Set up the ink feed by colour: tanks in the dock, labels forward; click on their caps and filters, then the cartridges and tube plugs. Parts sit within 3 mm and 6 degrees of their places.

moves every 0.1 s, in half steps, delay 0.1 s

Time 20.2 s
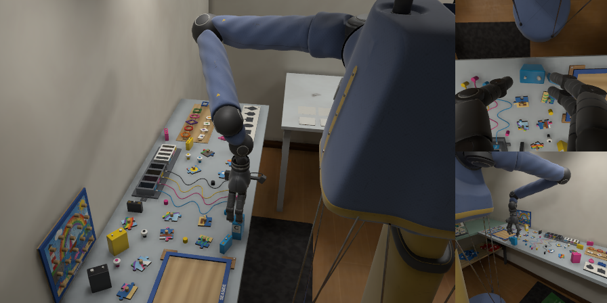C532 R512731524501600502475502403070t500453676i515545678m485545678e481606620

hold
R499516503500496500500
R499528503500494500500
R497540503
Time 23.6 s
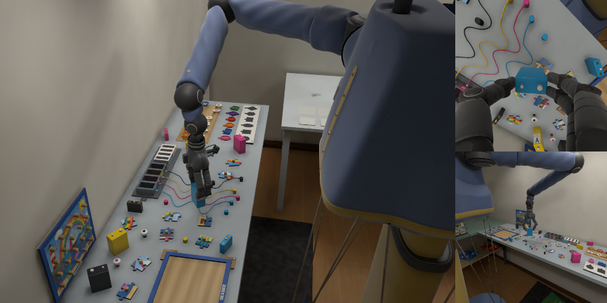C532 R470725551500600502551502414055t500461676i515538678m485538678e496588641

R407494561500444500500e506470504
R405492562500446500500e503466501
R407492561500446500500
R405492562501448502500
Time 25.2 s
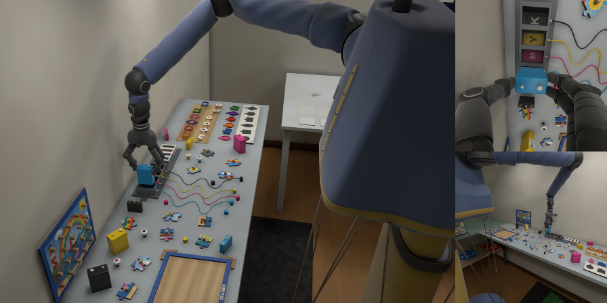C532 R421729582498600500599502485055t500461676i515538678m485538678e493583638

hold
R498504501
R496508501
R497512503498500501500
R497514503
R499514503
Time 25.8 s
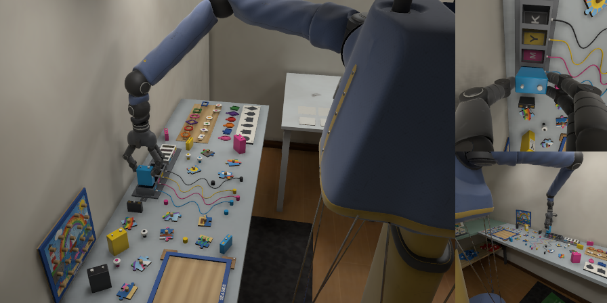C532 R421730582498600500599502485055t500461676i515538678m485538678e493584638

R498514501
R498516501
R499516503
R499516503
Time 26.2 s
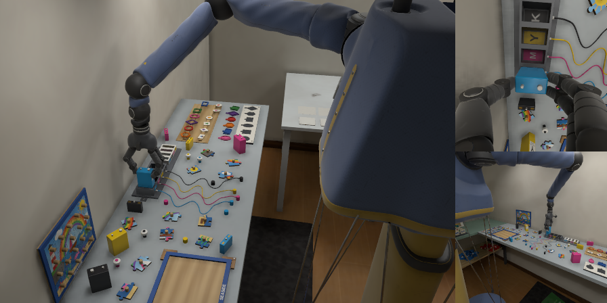C532 R421732582498600499599502485055t500461676i515538678m485538678e493586638

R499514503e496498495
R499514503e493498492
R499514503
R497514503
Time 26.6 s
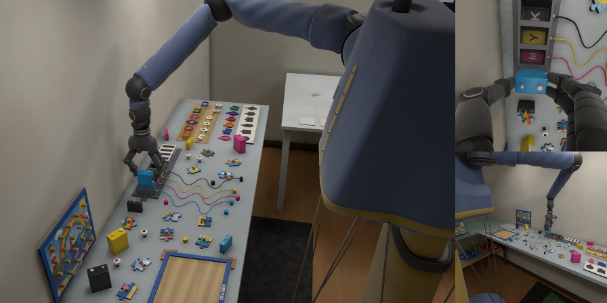C532 R421735582498600499599502485055t500461676i515538678m485538678e492587637

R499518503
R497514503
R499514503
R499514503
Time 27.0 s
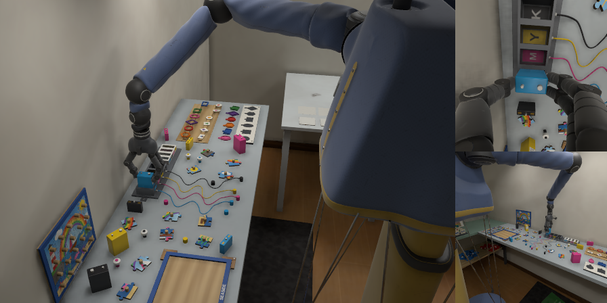C532 R421738582498600499599502485055t500461676i515538678m485538678e491589636

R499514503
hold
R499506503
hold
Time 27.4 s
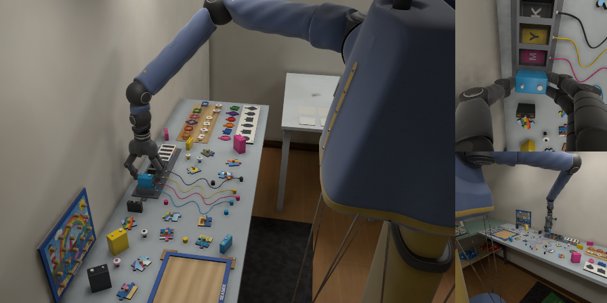C532 R421739582498600499599502485055t500461676i515538678m485538678e491590636

hold
R499504503499500498500t500509499i500493499m500493499
Rt500501500i500499500m500499500
Rt500499500i500501500m500501500
Rt500498500i500503500m500503500
Rt500497500i500504500m500504500
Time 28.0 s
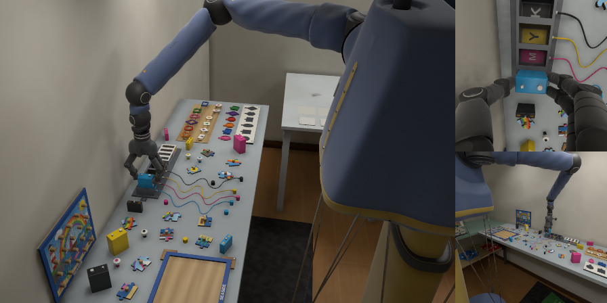C532 R421739582499600499599501485059t500459677i515540678m485540678e491590636

Rt500493500i500507500m500507500
Ri500505500m500505500
hold
hold
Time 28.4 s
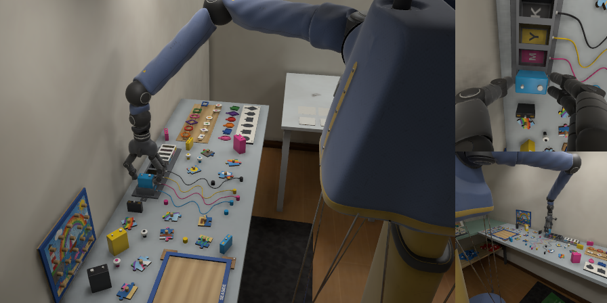C532 R421739582499600499599501485071t500453677i515546678m485546678e491590636

hold
R496496501
R496478501
R502452506
R513424513500504500500
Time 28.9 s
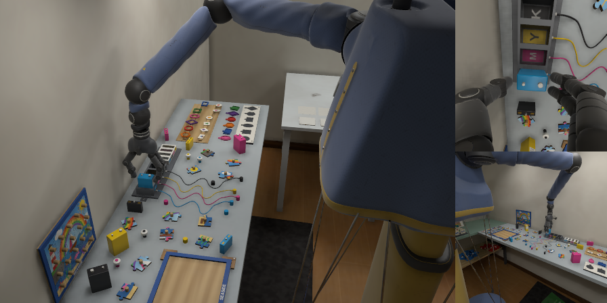C532 R421734583499600499599501485071t500452677i515546678m485546678e492587637

R529416528500510500500
R551430550499514498500e557444557
R572456569499518498500
R581478576499520498500
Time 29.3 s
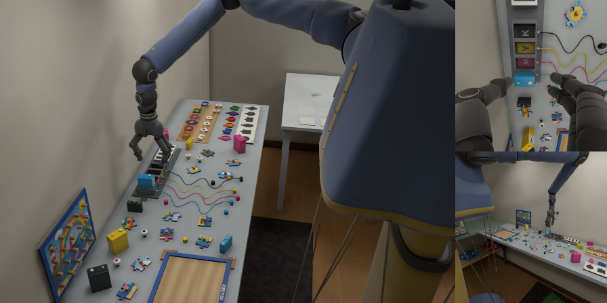C532 R429720590498600500597502477071t500452677i515546678m485546678e500578645

R586494579499522496500e592506577
R586504579499524496500e595524573
R586510579499526498500e600524570
R584510579499526498500e596510560
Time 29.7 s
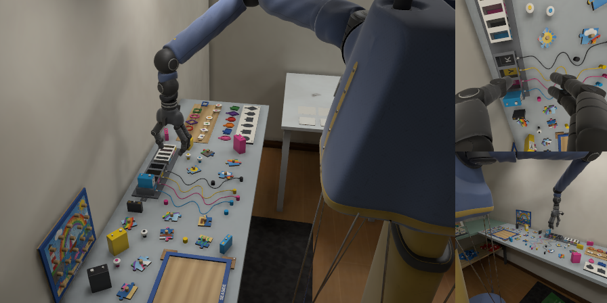C532 R447718606499600499592501461071t500452677i515546678m485546678e519579662

R586510579499526498500
R586506579499526498500
R586510579499526496500e612528551
R586510579499526496500e617528547
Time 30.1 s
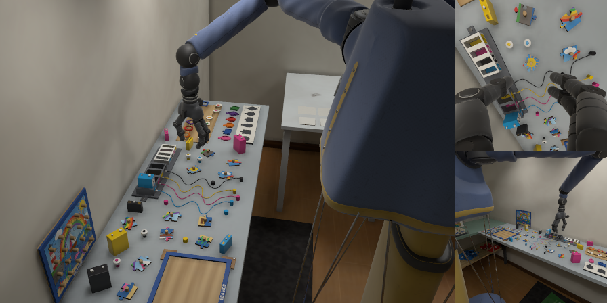C532 R468719624500600499582500442071t500452677i515546678m485546678e547583677

R586510580501526497500
R585508581501526497500
R584510579499526498500
R586510579499524498500
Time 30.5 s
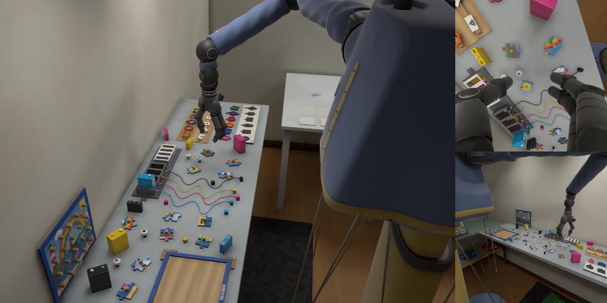C532 R484720638500600499571499429071t500452677i515546678m485546678e565586683

R586512579499522498500
R586514579499522498500
R584522579499520498500
R580532574499518498500
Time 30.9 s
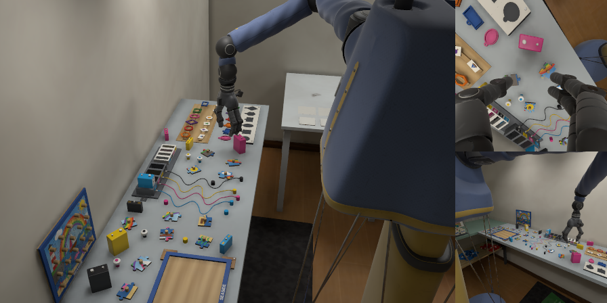C532 R505722657501600498557498418071t500452677i515546678m485546678e595590687

R563542561500514500500
R538544538502508499500
R515536518502504499500
hold
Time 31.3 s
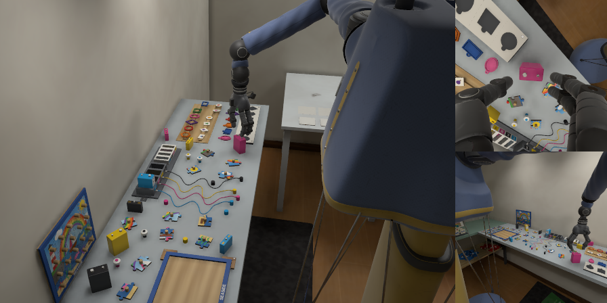C532 R515730665501600498551498414071t500452677i515546678m485546678e603592687

hold
hold
R501504502
hold
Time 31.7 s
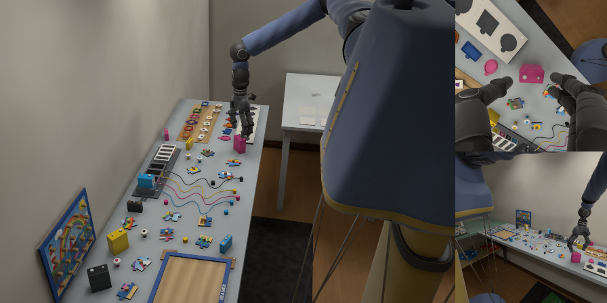C532 R515730665501600499551498414071t500452677i515546678m485546678e604592687

hold
R498506501
hold
hold
hold
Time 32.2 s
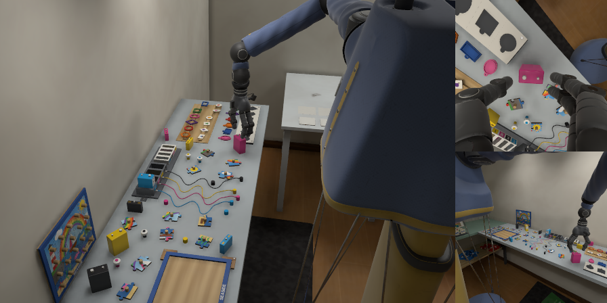C532 R515730665501600499551498414071t500452677i515546678m485546678e603592687

R497516505e516514499
R497530505498502501500
R499544504
R499546503
R498542501
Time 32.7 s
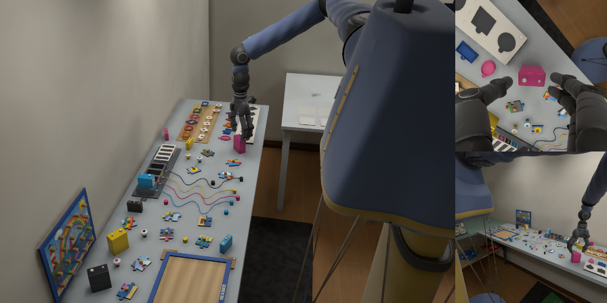C532 R515736665501600498550498413071t500452677i515546678m485546678e601594687

R498530501
R499516503
hold
hold
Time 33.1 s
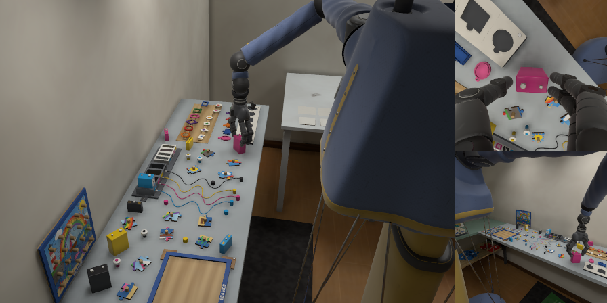C532 R515741665501600498550498413071t500452677i515546678m485546678e599595687

hold
Rt500504500i500496500m500496500
Rt500505500i500495500m500495500
Rt500505500i500495500m500495500
Rt500505500i500495500m500495500
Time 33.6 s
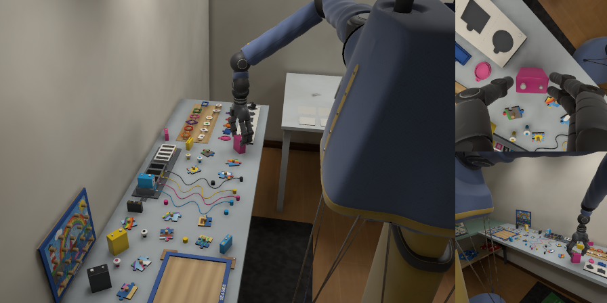C532 R515741665501600498550498413066t500455677i515544678m485543678e599595687

Rt500505500i500495500m500495500
Rt500505500i500495500m500495500
Rt500501500i500499500m500499500
Rt500507499i500495499m500495499
R499506503t500513497i500491498m500491498
Rt500517496i500487497m500487497
R499502503
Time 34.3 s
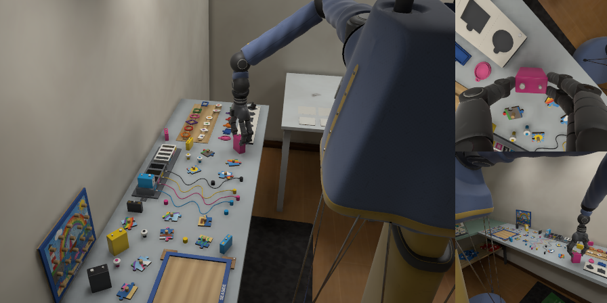C532 R515741665501600498550498413055t500461677i515538678m485538678e599595687

R499492503t500517496i500486497m500486497
R494478500500502500500
R478460486500512500500
R458448470500524500500
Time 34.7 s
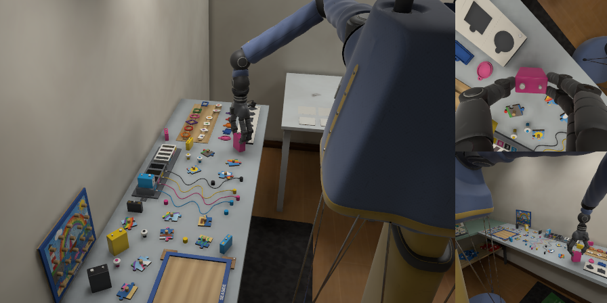C532 R514736664500600498547498412055t500461677i515538678m485538678e601594687

R433452453499536498500
R419466441499546498500e432488500
R410480435500554500500e416488495
R410488435500558500500
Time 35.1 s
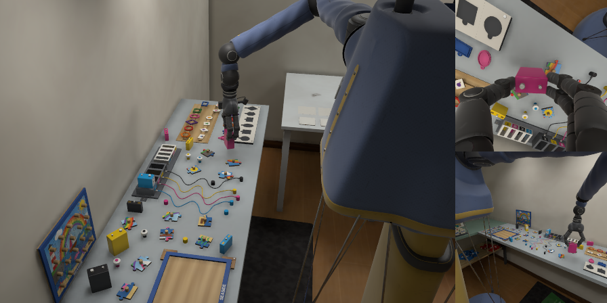C532 R498728652500600498517498401055t500461677i515538678m485538678e586593686

R415494436500562500500
R416494438500564500500
R416494438500564500500
R416494438498562501500e414500478
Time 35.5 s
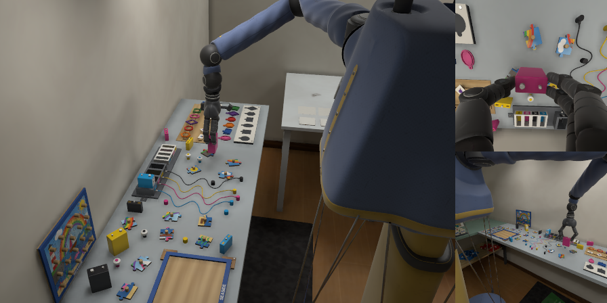C532 R480726639500600498471498404055t500461677i515538678m485538678e566593683

R418496439500562500500e416496476
R419494441501564502500e421500474
R421496440500564500500e423504471
R419494441498564501500e421504468
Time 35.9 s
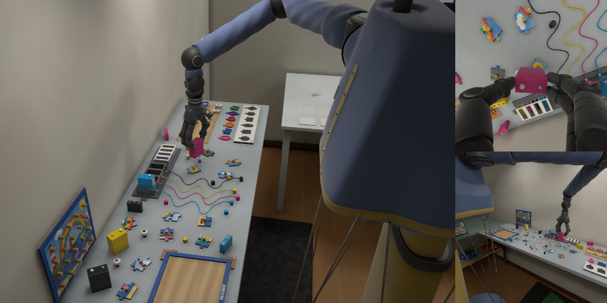C532 R463724625499600499431499427055t500461677i515538678m485538678e547594676

R416494438499564503500
R414494439501564502500
R415496436500562500500
R412496435498560501500e412506447
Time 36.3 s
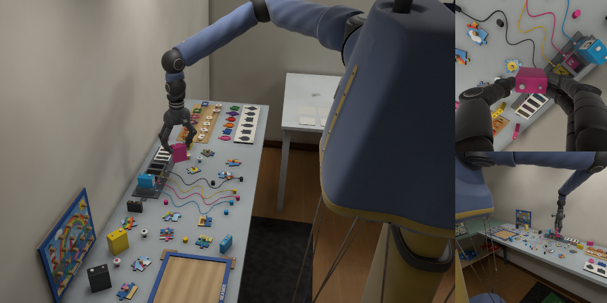C532 R448723614499600499408499461055t500461677i515538678m485538678e533596670

R410500435499558503500
R413506437501554502500
R423520442500546500500
R433528451500536500500
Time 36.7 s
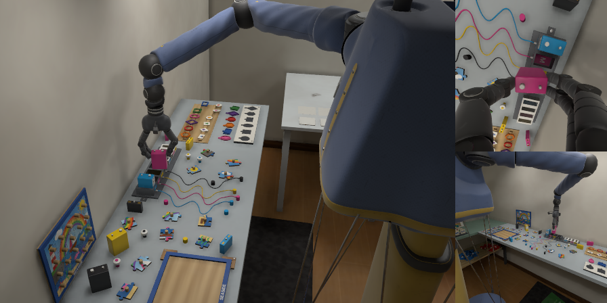C532 R428723598499600499400499504055t500461677i515538678m485538678e511600655

R458534470501522502500
R481530487
R496520499
hold
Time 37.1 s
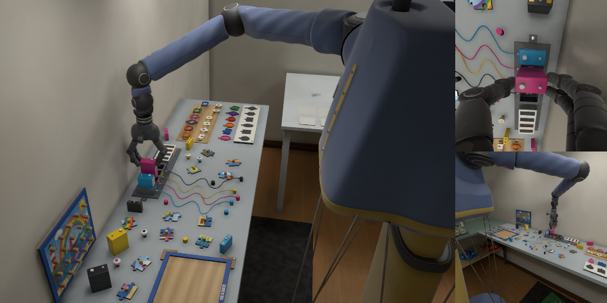C532 R422729593499600500401499514055t500461677i515538678m485538678e506604650

R497504503498500501500
hold
hold
hold
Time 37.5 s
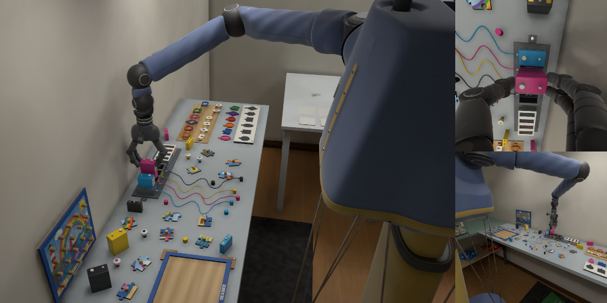C532 R422729593498600499401499514055t500461677i515538678m485538678e506605650

R499506504
R499510504
R499514504
R499514503
R499514503
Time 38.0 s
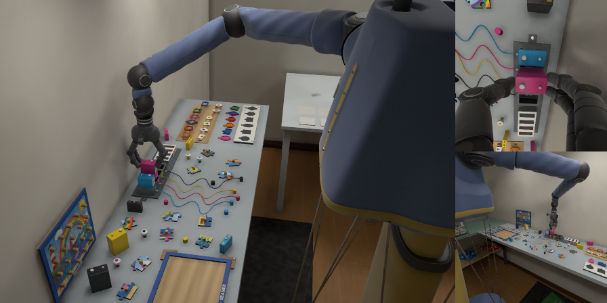C532 R422731594498600499401499514055t500461677i515538678m485538678e506606650

R498514501
R498514501
R498516501
R499516503
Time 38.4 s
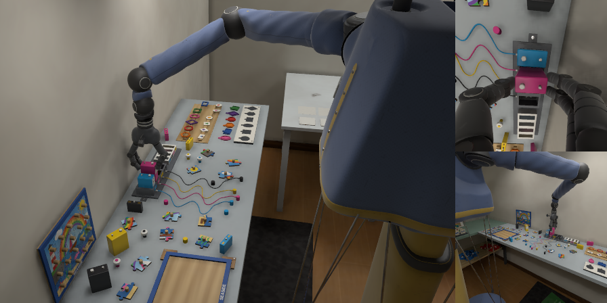C532 R422732594498600499401499514055t500461677i515538678m485538678e506607650

R499516503
R499514503
R498514501
R498514501
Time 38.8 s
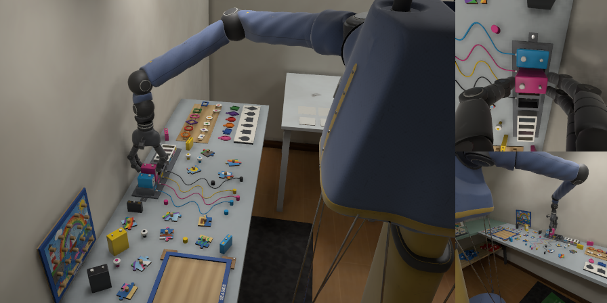C532 R422735594499600499401499514055t500461677i515538678m485538678e506609649

R499516503
R499514503
R499514503
R499514503
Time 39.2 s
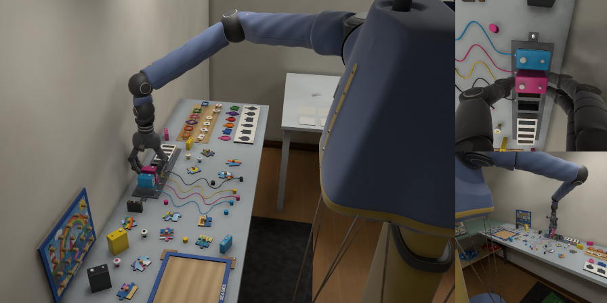C532 R422738594498600499401499514055t500461677i515538678m485538678e506610649

R499514503
hold
hold
Rt500514497i500490498m500490498
